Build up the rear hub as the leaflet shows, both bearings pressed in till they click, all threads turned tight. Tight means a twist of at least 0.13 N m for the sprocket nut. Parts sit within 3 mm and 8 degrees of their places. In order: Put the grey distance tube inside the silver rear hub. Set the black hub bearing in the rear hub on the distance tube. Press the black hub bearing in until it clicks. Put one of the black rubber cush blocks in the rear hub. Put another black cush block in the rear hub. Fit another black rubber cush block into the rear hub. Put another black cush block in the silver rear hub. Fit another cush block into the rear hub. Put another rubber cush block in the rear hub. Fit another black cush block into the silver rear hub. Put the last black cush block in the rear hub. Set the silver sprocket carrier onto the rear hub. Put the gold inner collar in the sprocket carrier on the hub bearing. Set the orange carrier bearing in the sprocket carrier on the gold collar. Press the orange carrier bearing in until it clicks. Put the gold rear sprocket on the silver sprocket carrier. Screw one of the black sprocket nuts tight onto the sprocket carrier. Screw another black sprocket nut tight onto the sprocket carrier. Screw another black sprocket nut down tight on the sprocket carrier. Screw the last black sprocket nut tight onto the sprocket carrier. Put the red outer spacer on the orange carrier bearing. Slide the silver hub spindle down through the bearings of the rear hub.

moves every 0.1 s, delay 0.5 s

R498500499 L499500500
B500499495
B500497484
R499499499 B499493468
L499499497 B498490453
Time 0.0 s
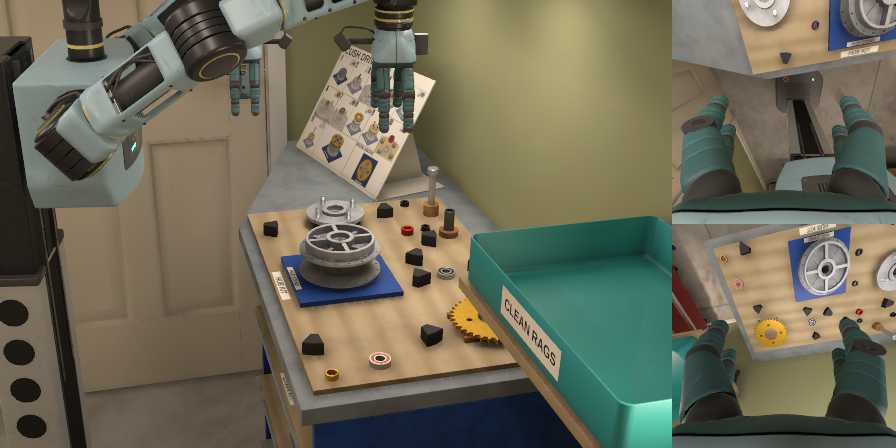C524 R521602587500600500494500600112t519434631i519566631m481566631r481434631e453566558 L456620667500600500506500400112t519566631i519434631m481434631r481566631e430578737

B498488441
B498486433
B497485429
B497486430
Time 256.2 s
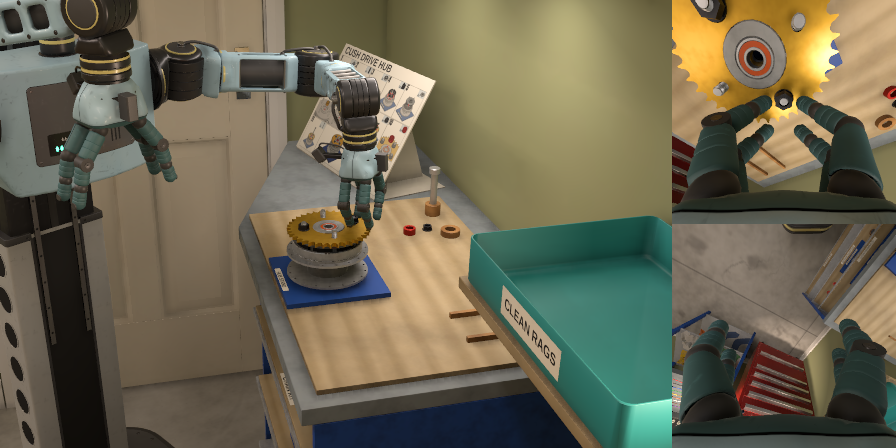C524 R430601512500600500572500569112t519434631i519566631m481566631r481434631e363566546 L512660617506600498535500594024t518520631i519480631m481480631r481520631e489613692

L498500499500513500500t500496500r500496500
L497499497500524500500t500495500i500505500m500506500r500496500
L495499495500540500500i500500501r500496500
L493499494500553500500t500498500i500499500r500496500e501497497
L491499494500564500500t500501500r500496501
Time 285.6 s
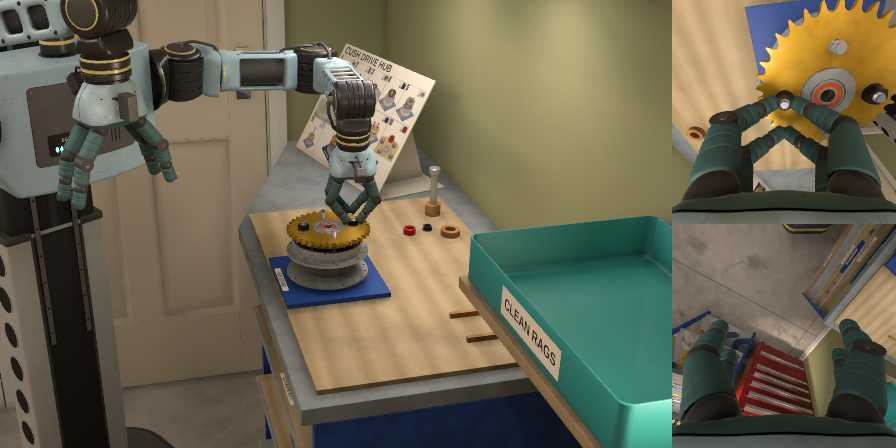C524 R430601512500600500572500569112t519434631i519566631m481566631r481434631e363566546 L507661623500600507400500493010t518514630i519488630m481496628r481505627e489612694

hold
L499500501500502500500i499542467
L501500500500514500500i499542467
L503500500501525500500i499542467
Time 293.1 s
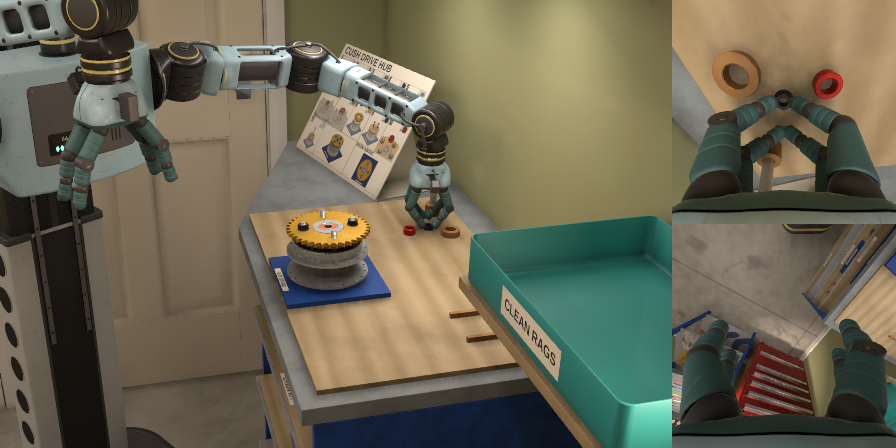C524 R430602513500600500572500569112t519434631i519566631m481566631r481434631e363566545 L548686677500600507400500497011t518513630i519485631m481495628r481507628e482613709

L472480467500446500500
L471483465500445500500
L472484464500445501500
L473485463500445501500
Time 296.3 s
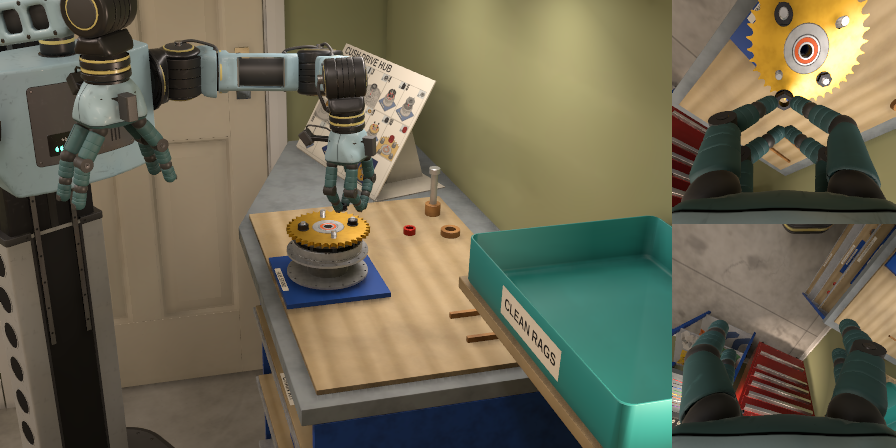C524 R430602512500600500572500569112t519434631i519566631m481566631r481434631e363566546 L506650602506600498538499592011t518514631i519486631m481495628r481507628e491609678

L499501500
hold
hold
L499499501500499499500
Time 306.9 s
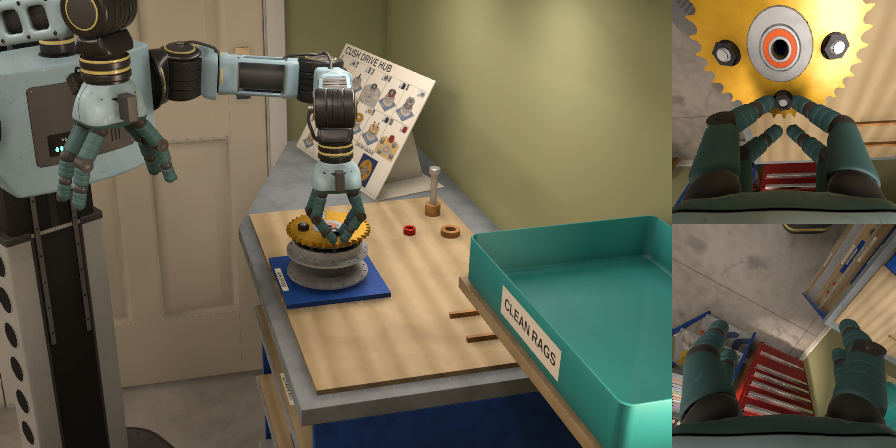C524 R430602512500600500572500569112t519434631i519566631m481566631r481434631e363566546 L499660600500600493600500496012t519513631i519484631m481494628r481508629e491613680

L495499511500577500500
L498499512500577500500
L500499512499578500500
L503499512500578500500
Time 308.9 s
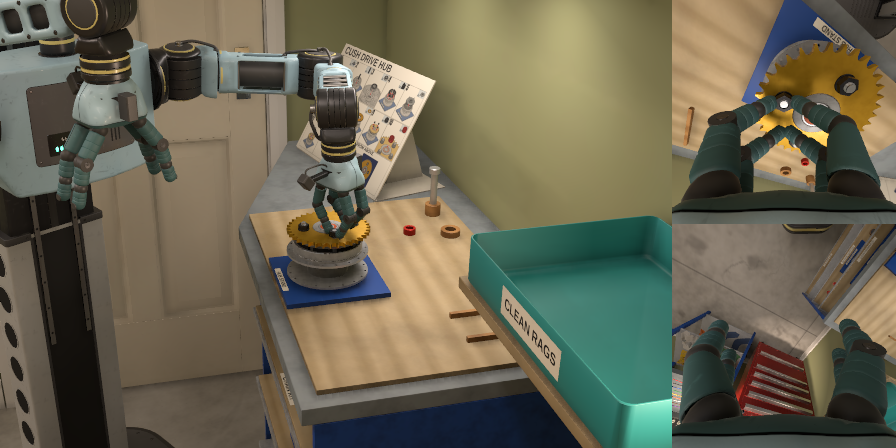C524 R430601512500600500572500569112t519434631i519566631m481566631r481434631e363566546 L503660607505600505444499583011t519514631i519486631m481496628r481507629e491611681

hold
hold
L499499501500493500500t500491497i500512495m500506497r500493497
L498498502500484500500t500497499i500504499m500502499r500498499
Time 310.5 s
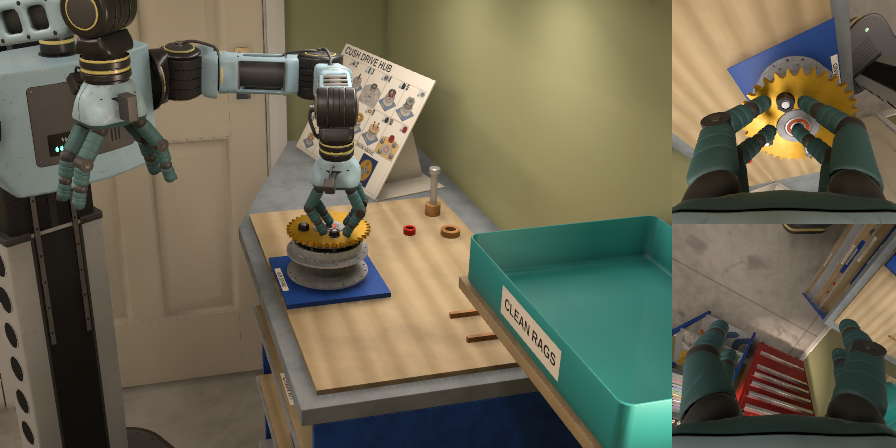C524 R430602512500600500572500569112t519434631i519566631m481566631r481434631e363566546 L499660609499600507400500495025t519521631i519480631m481482630r481518631e491612681

L495499490500422500500e500499497
L497500489500422500500e500499498
L499500489500422500500e500501496
L502500489500422500500e500501497
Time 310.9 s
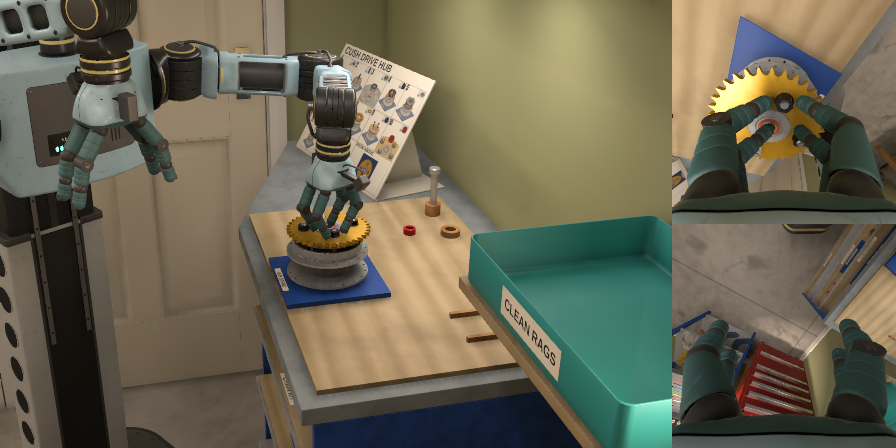C524 R430601512500600500572500569112t519434631i519566631m481566631r481434631e363566546 L496660607495600504436500423024t519520631i519480631m481480631r481520631e491613681

Re504504501 L504499491500422500500e501500496
L506499492500423500500
L508499494500423500500
L509499495500422500500
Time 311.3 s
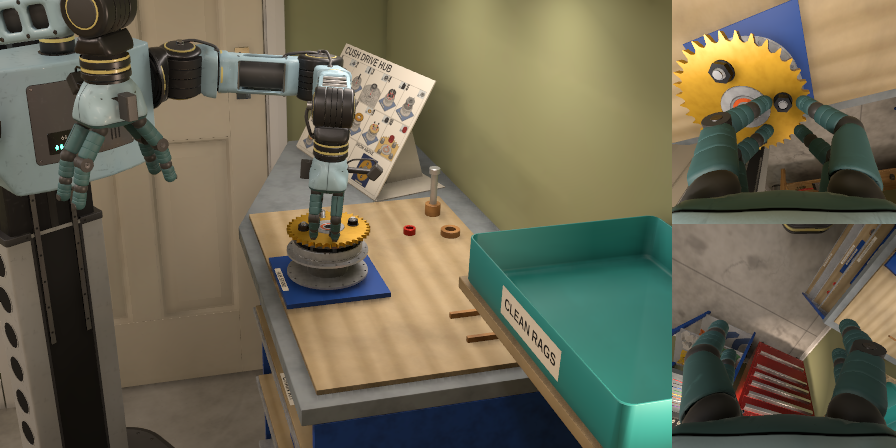C524 R430601512500600500572500569112t519434631i519566631m481566631r481434631e363565545 L495660604494600499515500401023t519520631i519480631m481480631r481520631e491612681

L510499497500422500500
L510499499500422500500
L510499502500422500500
L509499504500424500500
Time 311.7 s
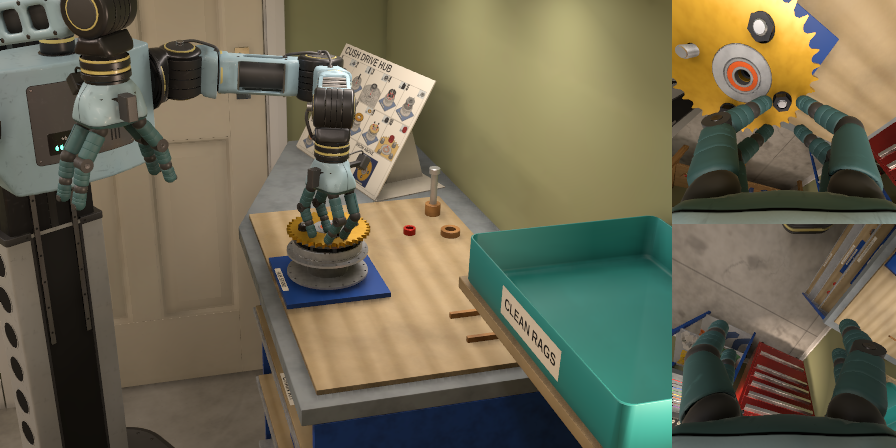C524 R430602512500600500572500569112t519434631i519566631m481566631r481434631e363566545 L497660601497600494583500444023t519520631i519480631m481480631r481520631e491612680

L508500506500429500500e500499501
L506500506500438499500e500498501
L504500505500457499500
L501500503500475499500
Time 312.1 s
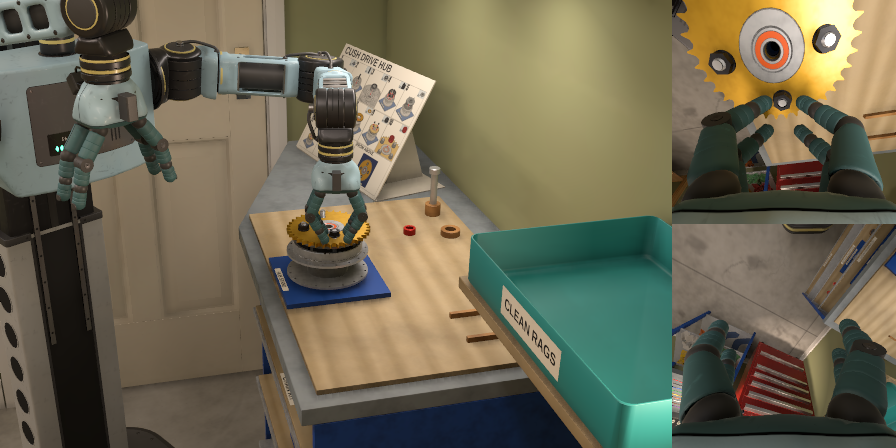C524 R430601512500600500572500569112t519434631i519566631m481566631r481434631e363566545 L501660600502600494597500524023t519520631i519480631m481480631r481520631e491613679

hold
hold
hold
hold
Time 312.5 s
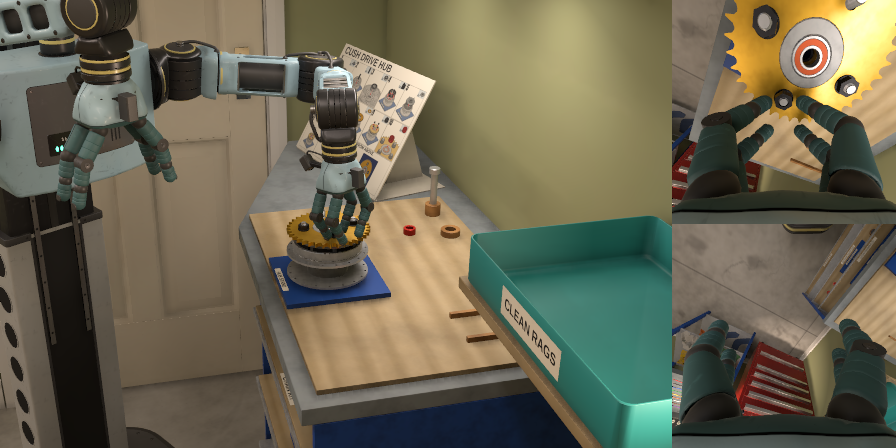C524 R430601512500600500572500569112t519434631i519566631m481566631r481434631e363566545 L503660602506600496560499580023t519520631i519480631m481480631r481520631e491612680

L499499500500502500500t500496500i500504500m500505500r500496500
L498499500500505500500
L497499499500514500500t500496500i500504500m500505500r500496500
L496499498500526500500t500496500i500504500m500505500r500496500
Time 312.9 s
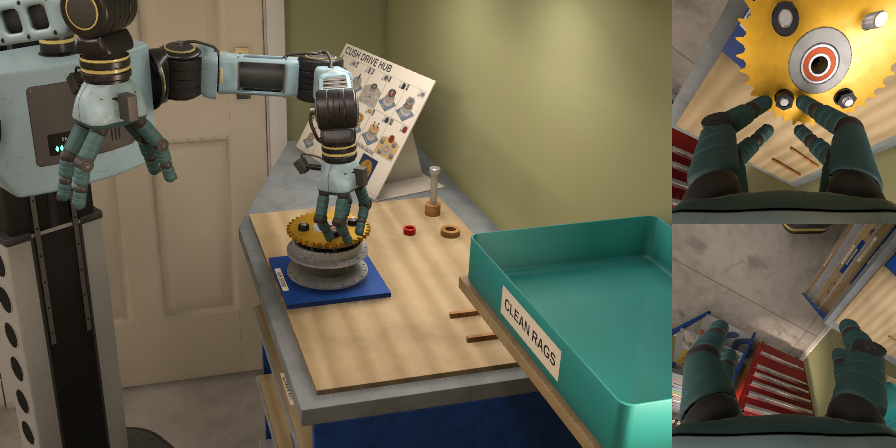C524 R430601512500600500572500569112t519434631i519566631m481566631r481434631e363566545 L504660602506600497552499586023t519520631i519480631m481480631r481520631e491612680

L494499496500542500500t500496500i500504500m500505500r500496500
L492499495500557500500t500501500i500499500r500496500
L490500496500569500500m500503500r500496500
L488500497500576500500t500496499i500505498m500504498r500497499
L487500499500580500500t500491498i500513496m500509496r500492497
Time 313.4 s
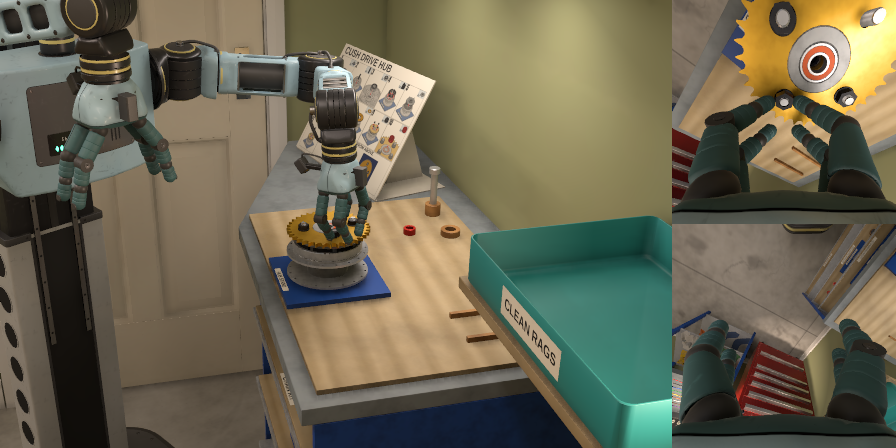C524 R430601512500600500572500569112t519434631i519566631m481566631r481434631e363566545 L503660602506600497558499581016t519516631i519484631m481485631r481516631e491612680

L487500502500581500500t500488496i500519493m500514493r500487494
L488499505499582500500i500518493e500499501
L489499507500582500500t499489496i500518493m500510495r500490495e500498502
L491499509500582500500e500498502
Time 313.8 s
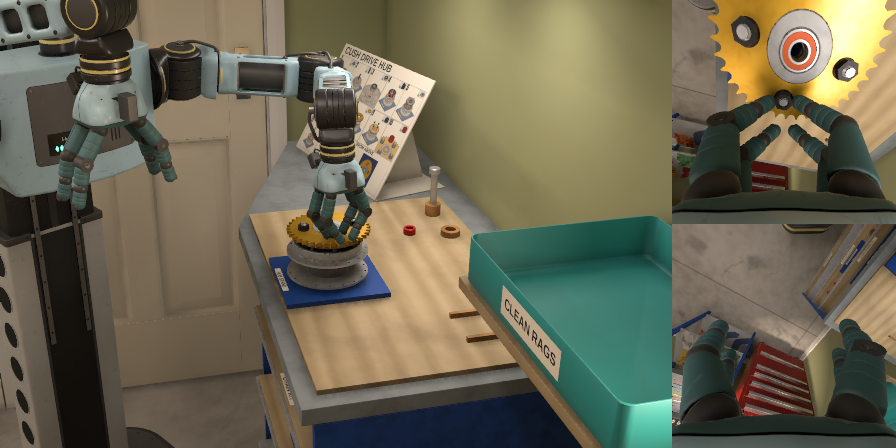C524 R430601512500600500572500569112t519434631i519566631m481566631r481434631e363566545 L501660600503600494594499534018t519516631i519482631m481489631r481512631e491613680

L493500511500582500500e500499501
L495500512500583500500e500499501
L498500513500583500500e500499501
L501499513500583500500e500499501
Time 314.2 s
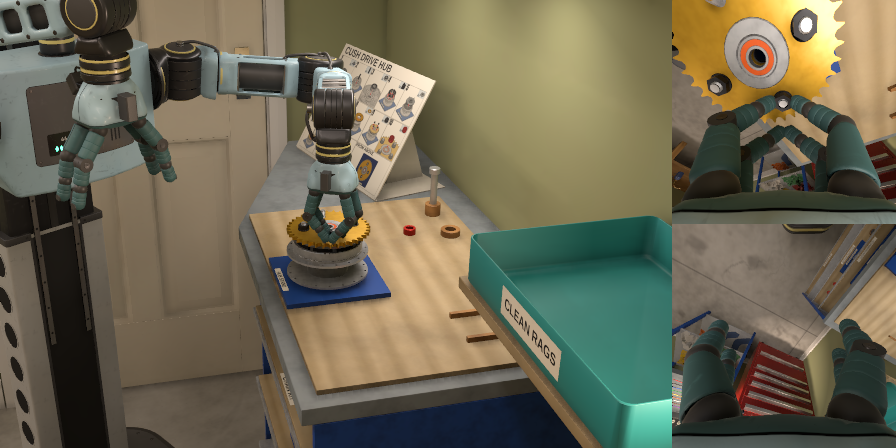C524 R430601512500600500572500569112t519434631i519566631m481566631r481434631e363566545 L497660601497600494587500450012t519513631i519485631m481495628r481507629e491613680

L503499512500582500500e500499500
L506500511500582500500e500499500
L508500510500582500500e500499500
L510500508500582500500e500499499
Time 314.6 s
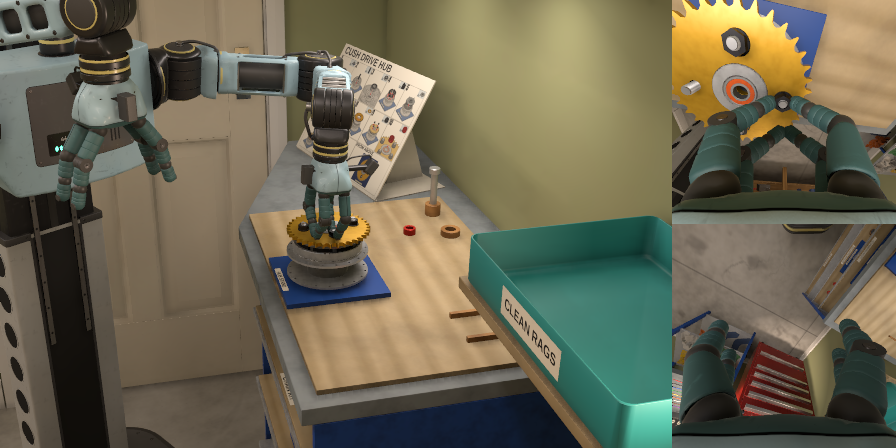C524 R430601512500600500572500569112t519434631i519566631m481566631r481434631e363566545 L495660604494600498517500401011t518513631i519485631m481495628r481507629e491612681

L512500505500582500500e500499499
L513500502500583500500e500499498
Re503503501 L513500500500583499500e501498497
L512500497500582499500e501497496
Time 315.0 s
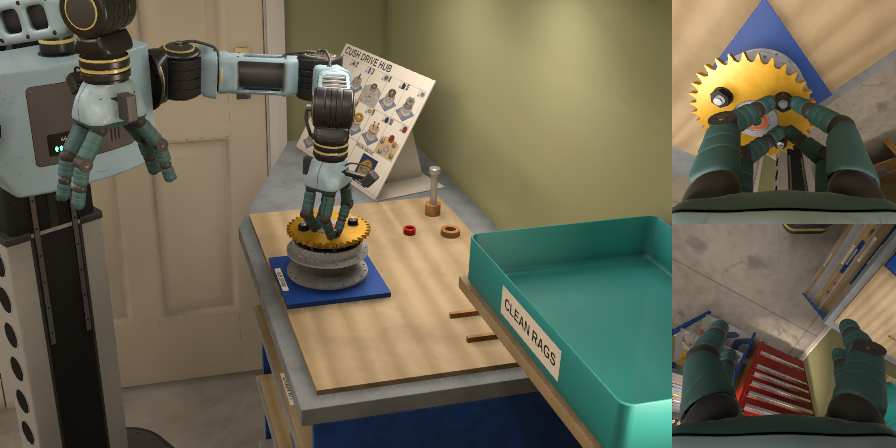C524 R430601512500600500572500569112t519434631i519566631m481566631r481434631e363566545 L496660607495600504435499424011t518513631i519485631m481495628r481507629e491612681

L511500495500581499500
L509499493500575499500
L507500492500566499500
L505500494500546499500t501488495i499516494
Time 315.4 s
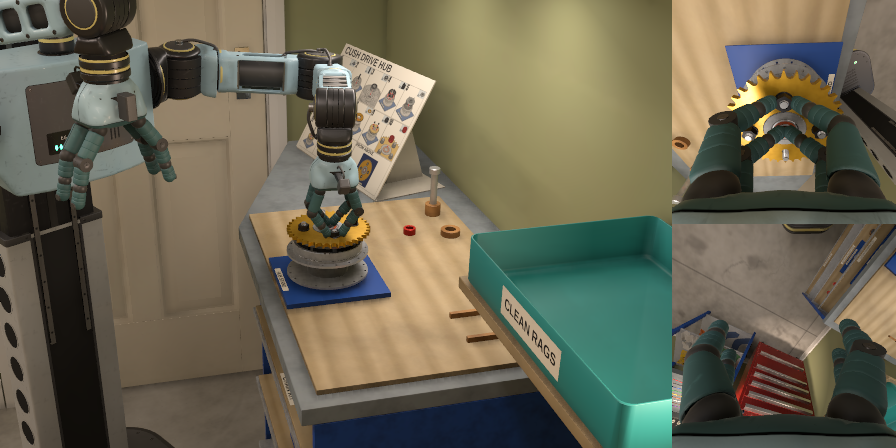C524 R430601513500600500572500569112t519434631i519566631m481566631r481434631e363565545 L499660609499600507400499502011t518514631i519486631m481495628r481507629e491611681

Li499516494
Li499516494
Li499516493
L500500499500501500500i499516493
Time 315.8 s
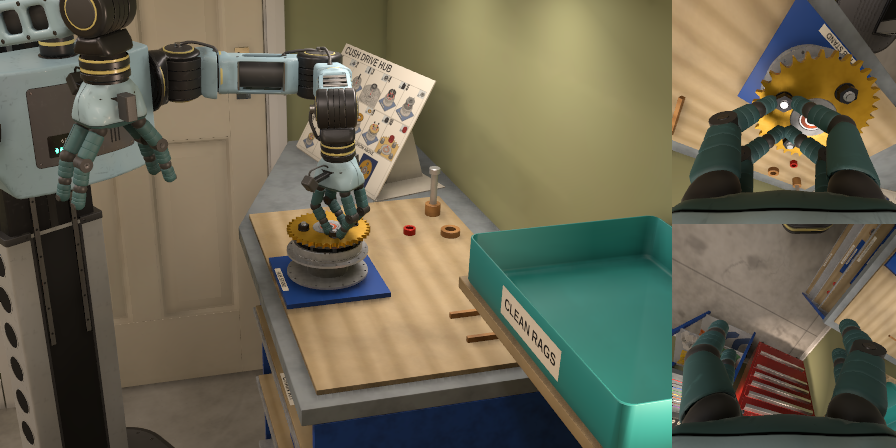C524 R430601512500600500572500569112t519434631i519566631m481566631r481434631e364567546 L503660607505600504442500582011t518514631i519486631m481495628r481507629e491611681

Lt499488495i499516493
hold
L500499500500498500500t499491497i499512496m500507497r500493497
L500498501500492499500t500497499i500504499m500502499r500498499
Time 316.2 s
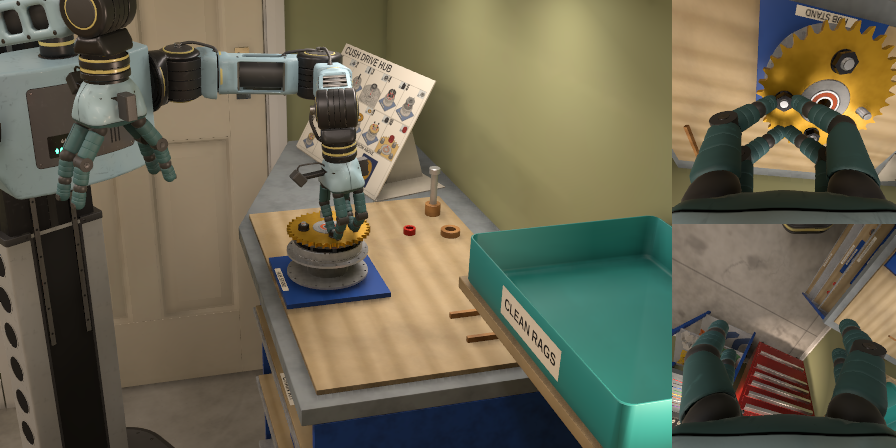C524 R430601513500600500572500569112t519434631i519566631m481566631r481434631e364567546 L504660607506600503462500593011t520514631i519486631m481495628r481507629e491611681

L499498502500484499500t501501500i500499500m500499500r500501500
L497498504500467499500t501503500i500497500m500497500r500503500
L495498506500452500500t500504500i500495500m500495500r500505500
L492498507500438500500t499505499i500493499m500490501r500509501
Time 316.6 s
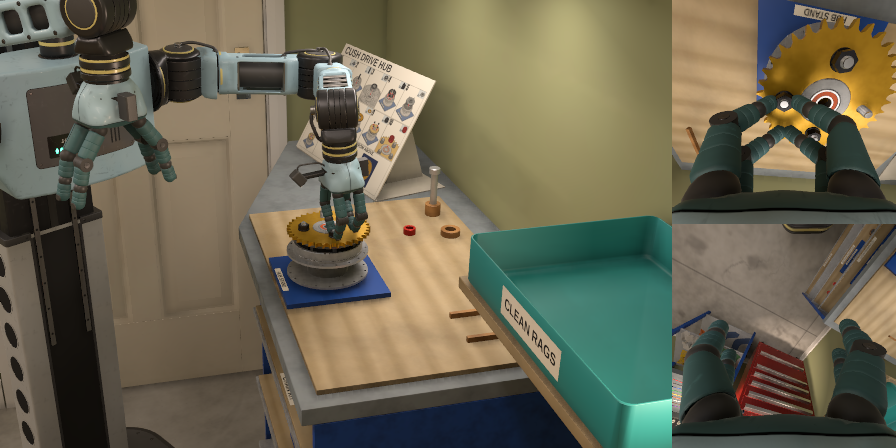C524 R430601513500600500572500569112t519434631i519566631m481566631r481434631e364567546 L504660606506600503463499593011t519514631i519486631m481495628r481507629e491611680

L490499506500430500500t499505499i500496500m500489502r500509502
L489499505500425500500t499502500m500491502r500507502
L488500503500423500500t500499500r500505501
L488499501500422500500m500497501e500499499
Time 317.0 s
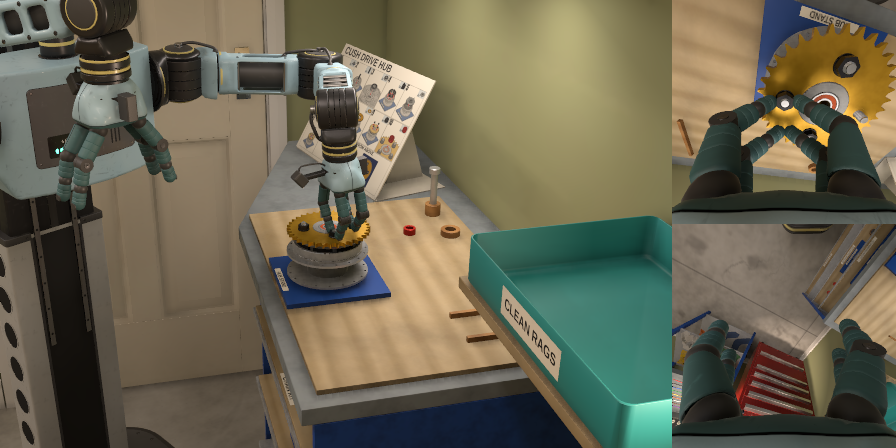C524 R430602512500600500572500569112t519434631i519566631m481566631r481434631e364567546 L503660607505600505439499579018t520518632i519483631m481492629r481510629e491611681

L488499499500422499500
L488499496500422500500
L489500494500422500500m500499500
L490500492500422500500
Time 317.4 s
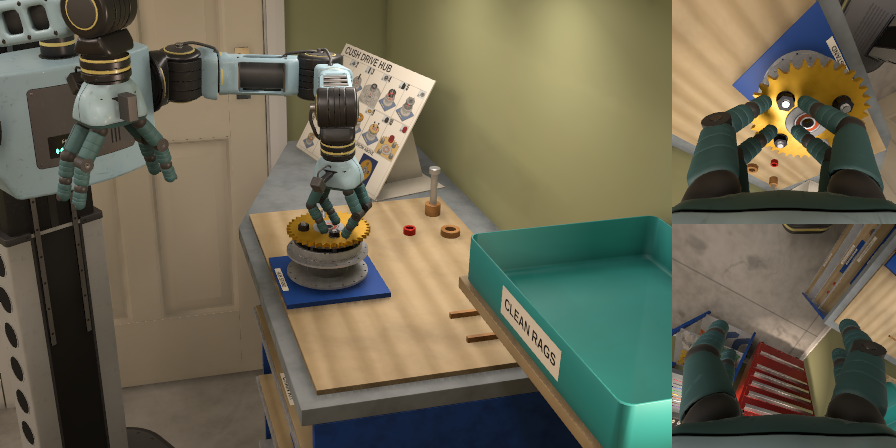C524 R430601512500600500572500569112t519434631i519566631m481566631r481434631e364567546 L501660609501600507403499525026t519522631i519479631m481483630r481518631e491612681

L492500491500422500500
L495499490500422500500
L497499489500422500500
L500499489500422500500e500500497
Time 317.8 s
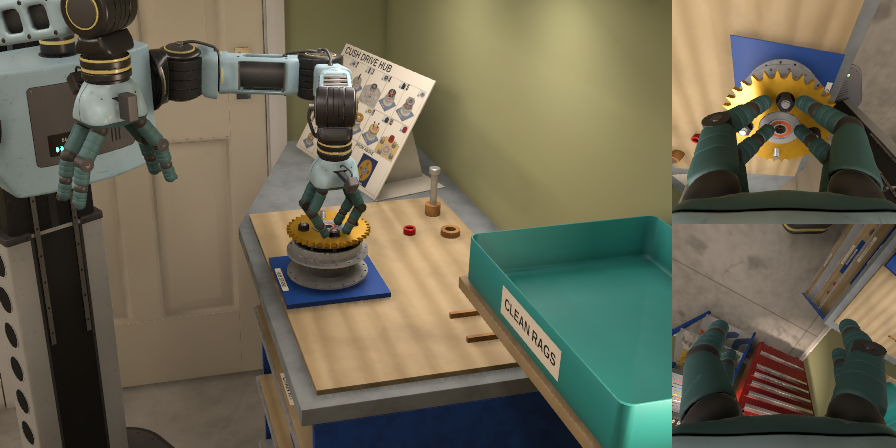C524 R430601512500600500572500569112t519434631i519566631m481566631r481434631e363566546 L497660608496600505417500445024t519520631i519479631m481481631r481520631e491612681

L502499489500422500500e500499497
L504499490500422500500e500499498
L506500492500422500500e500500498
L508500494500422500500e500500498
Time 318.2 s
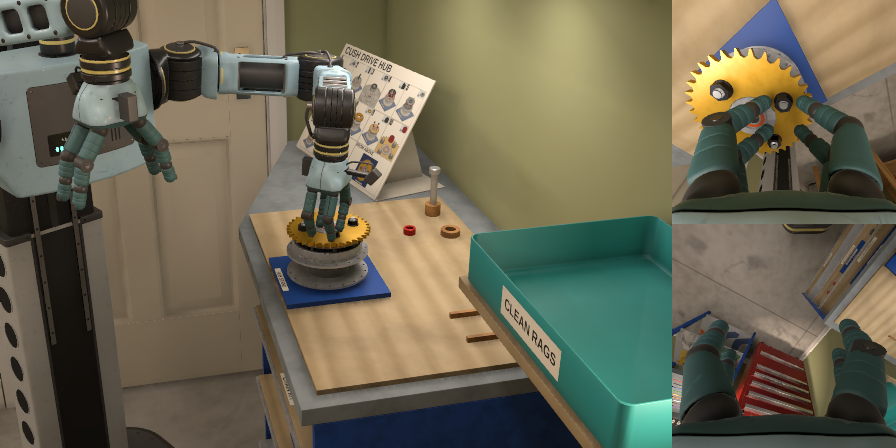C524 R430602512500600500572500569112t519434631i519566631m481566631r481434631e363566546 L495660605493600501485500401024t519520631i519479631m481480631r481520631e491613681

Re504505501 L509499495500422500500e500499497
L510499497500422500500
L510499499500422500500
L510499502500422500500
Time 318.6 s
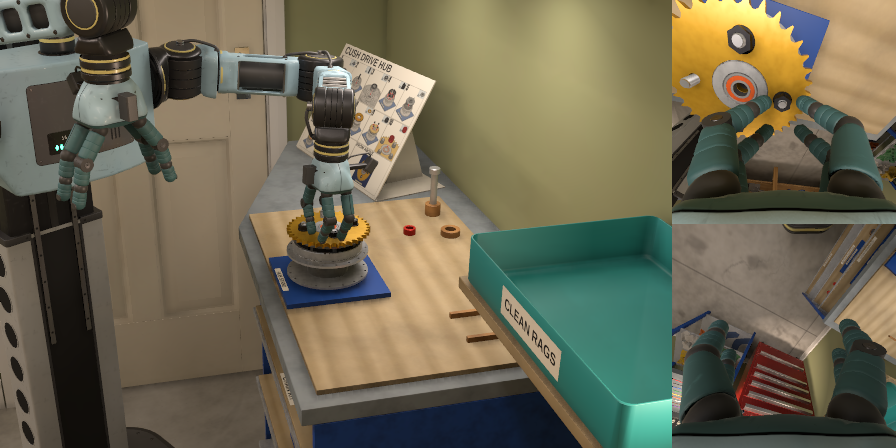C524 R430601512500600500572500569112t519434631i519566631m481566631r481434631e363565545 L496660602495600496563500423024t519520631i519479631m481480631r481520631e491612680

L509499505500423500500
L508500506500428500500
L506501507500437500500
L503501505500456499500
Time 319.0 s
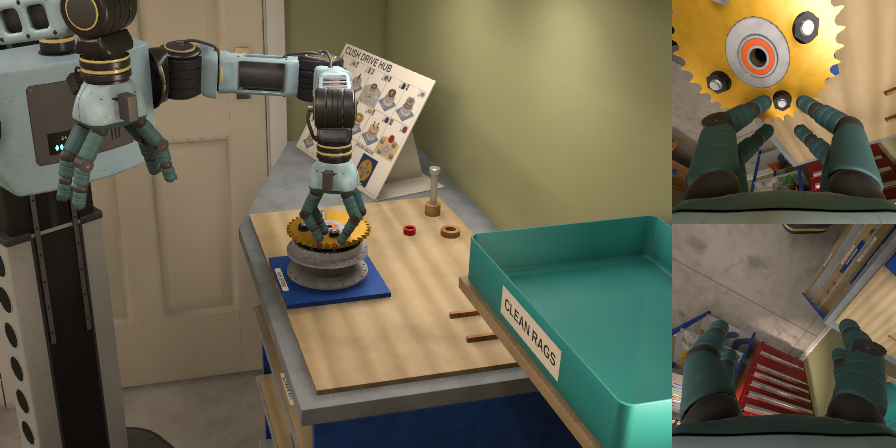C524 R430602512500600500572500569112t519434631i519566631m481566631r481434631e363566546 L499660600500600494600500495024t519520631i519479631m481480631r481520631e491612680

hold
hold
hold
hold
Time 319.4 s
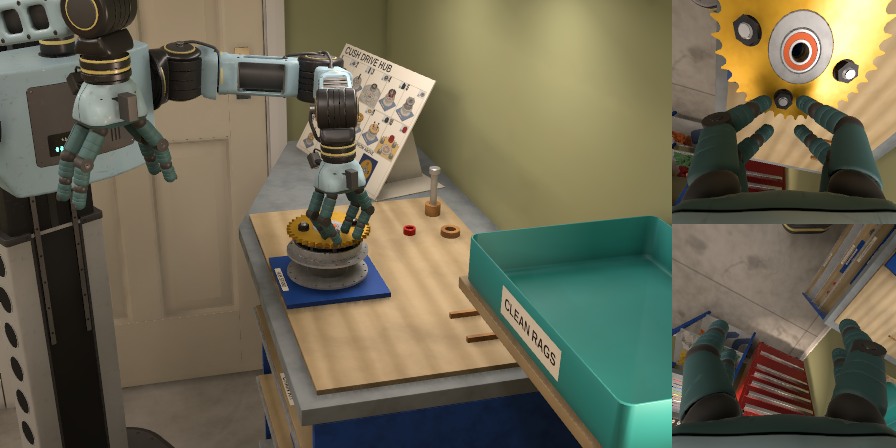C524 R430601512500600500572500569112t519434631i519566631m481566631r481434631e363566546 L503660601504600496573500569024t519520631i519479631m481480631r481520631e491613680

hold
L499499500500501500500t500495500i500506500m500505500r500496500
L499499500500505500500
L498499499500514500500t500495500r500496500
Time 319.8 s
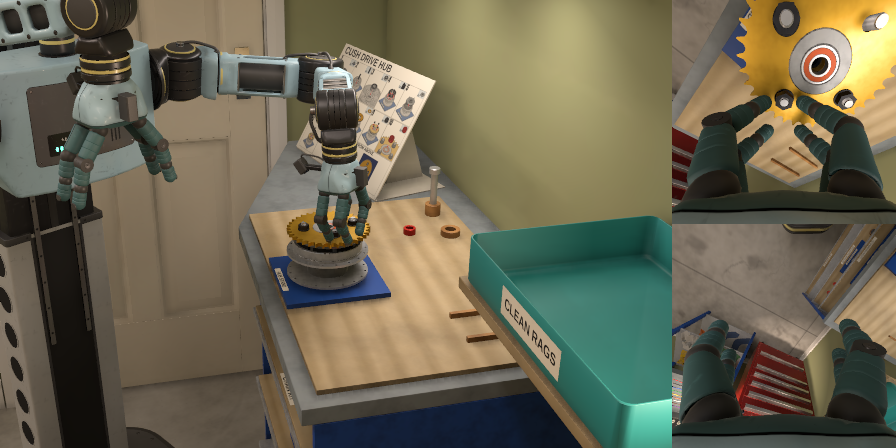C524 R430601512500600500572500569112t519434631i519566631m481566631r481434631e363566546 L504660602506600497550499587024t519520631i519479631m481480631r481520631e491613680

L496500498500526500500t500495500i500506500m500505500r500496500
L494500496500542500500t499500500i500501499m500505500r500496500
L492500495500557500500t500501500m500505500r500496500e500498500
L490500496500569500500r500496500e500498500
L488500497500576500500t500495499i500506499m500503499r500498499e500499500
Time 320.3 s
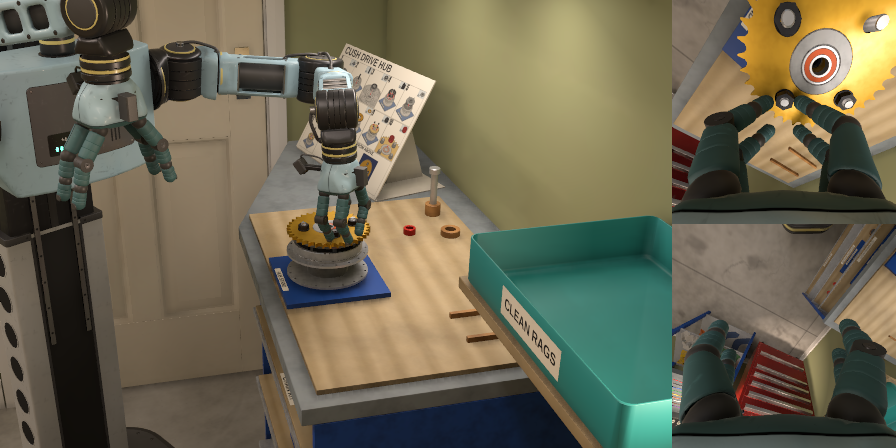C524 R430601512500600500572500569112t519434631i519566631m481566631r481434631e363566546 L504660602506600497552499586016t519516631i519484631m481484631r481517631e491613680

L487500499499580500500t500491497i500513496m500508496r500493497e500499501
L487500501499582500500t500488495i500519493m500513493r500488494
L488499504499583500500t500489495i500519492r500488494
L489499507500583500500t500489496m500509496
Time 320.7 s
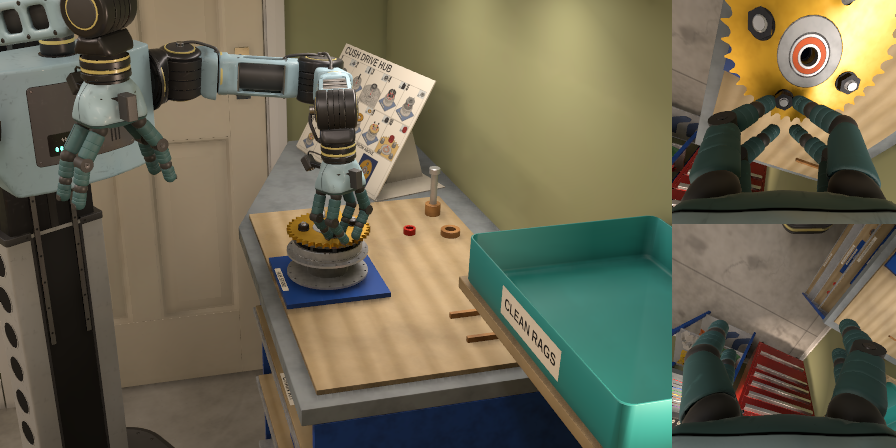C524 R430601512500600500572500569112t519434631i519566631m481566631r481434631e363566546 L502660601504600495584500554016t519516631i519484631m481489631r481513631e491613680

L491500509500583500500r500491496
L493500511500583500500
L496500512500583500500
L498500513500583500500
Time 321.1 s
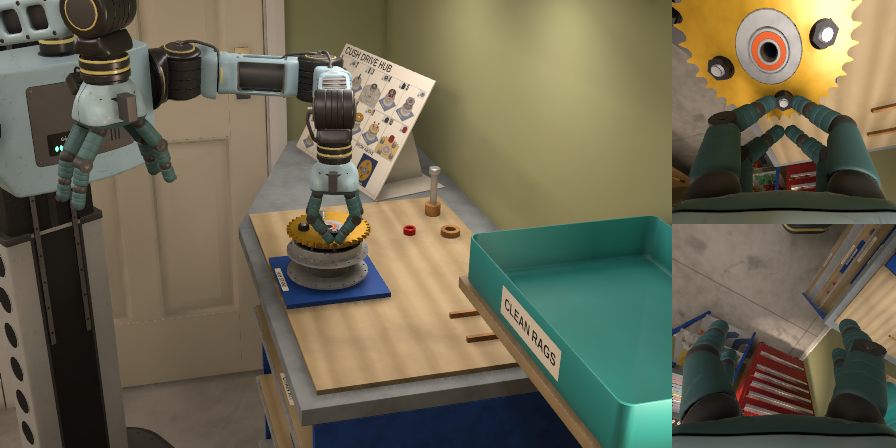C524 R430601512500600500572500569112t519434631i519566631m481566631r481434631e363566545 L498660600498600493596500473012t519513631i519485631m481495628r481507628e491612680

L501500513499583500500
L504500512499583500500e500498502
L506500511500583500500e500497502
L508500510500583500500e500497501
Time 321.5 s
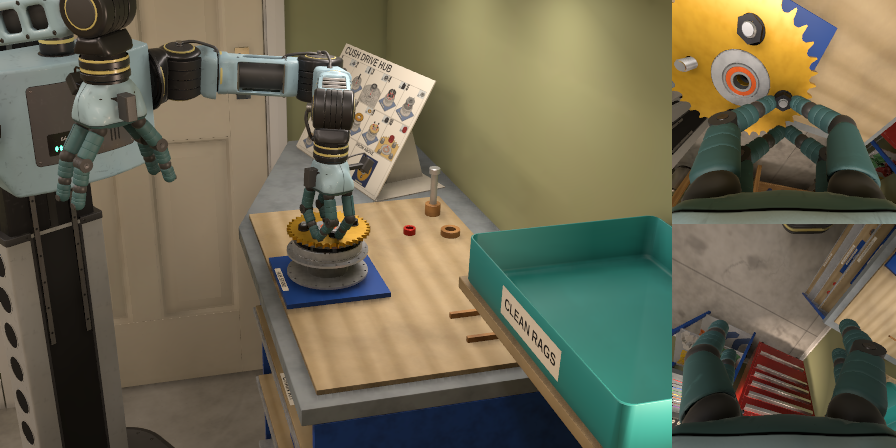C524 R430601512500600500572500569112t519434631i519566631m481566631r481434631e363566545 L495660603494600497540500408011t519513631i519485631m481495628r481507628e491613680

L510500507500583500500e500498500
L512500505500582500500e500498500
L512500502500582500500e500498499
Re503503501 L512500499500583500500e500497497
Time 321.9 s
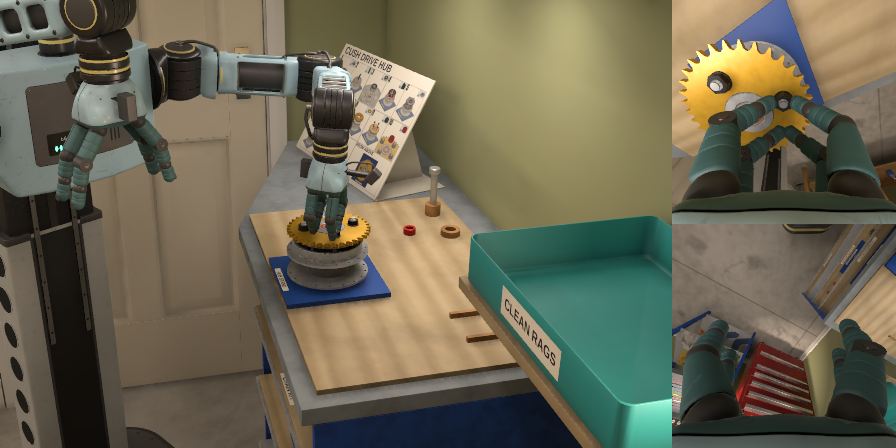C524 R430601513500600500572500569112t519434631i519566631m481566631r481434631e363566546 L495661607494600503454499411011t519513631i519485631m481495628r481507628e491612681

L512500496500583500500
L511499494500582499500
L509499493500576499500
L507499492500566499500
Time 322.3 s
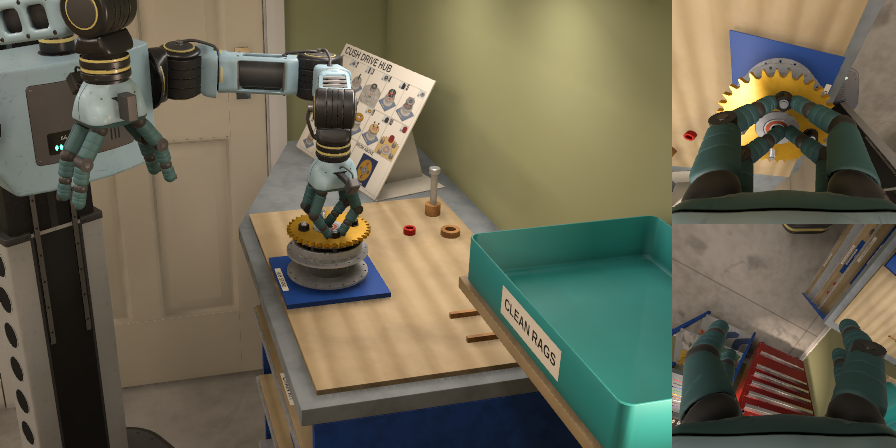C524 R430601513500600500572500569112t519434631i519566631m481566631r481434631e363566545 L498661609498600507402499479011t519514631i519486631m481495628r481507628e491612681

L504500494500546499500
L502500496500526500500
hold
hold
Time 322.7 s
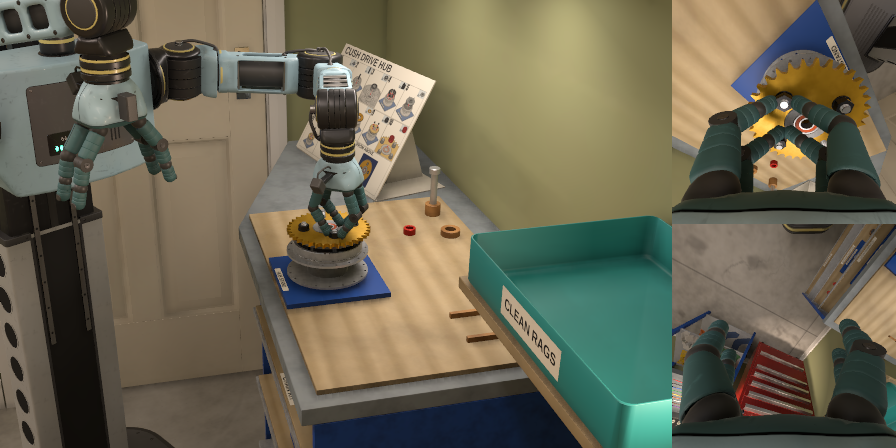C524 R430601513500600500572500569112t519434631i519566631m481566631r481434631e363566546 L502661608504600506422499562011t519514631i519486631m481495628r481507628e491611681

hold
hold
L499498501500493499500t499491497i501513495m500506497r500493497
L498497502500484499500t500497499i500504499m500502499r500498499
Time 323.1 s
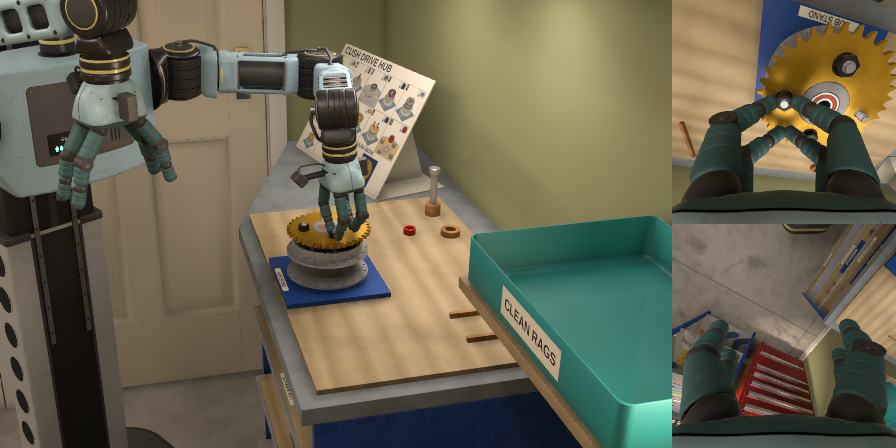C524 R430601513500600500572500569112t519434631i519566631m481566631r481434631e363566546 L504661606506600503460499592011t519514631i519486631m481495628r481507628e491611680

L497497504500467499500t500501500i500499500m500499500r500501500
L495497506500452500500t500503500i500497500m500497500r500503500
L493498507500438500500t500504499i500495499m500495500r500505500
L490498506500429500500t500505499i500494499m500490501r500508501
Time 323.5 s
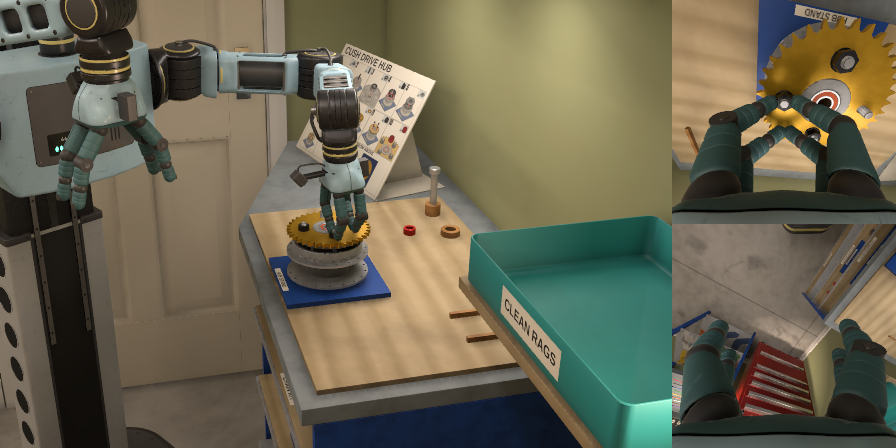C524 R430601513500600500572500569112t519434631i519566631m481566631r481434631e363566546 L504661606506600503462499593011t519514631i519486631m481495628r481507628e491611680

L489499504500425500500i500496500m500489502r500508502e500499501
L488499503500423500500t500501500m500491502r500507502
L488500501500422500500i500500501m500494502
L487499499500422500500r500503501
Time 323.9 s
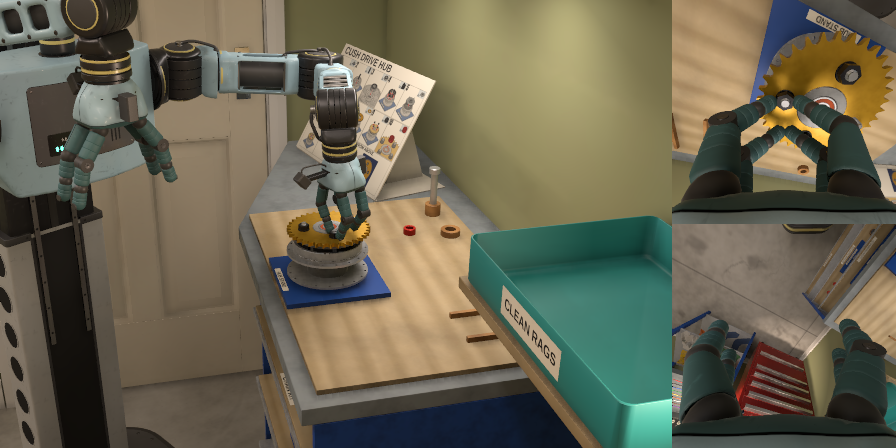C524 R430602512500600500572500569112t519434631i519566631m481566631r481434631e363566546 L503660608505600505433499574017t519517632i519484631m481493628r481509629e491611681

L488499496501422500500
L489499494501422500500
L491500492501422500500m500499500r500501500
L493500491500422500500
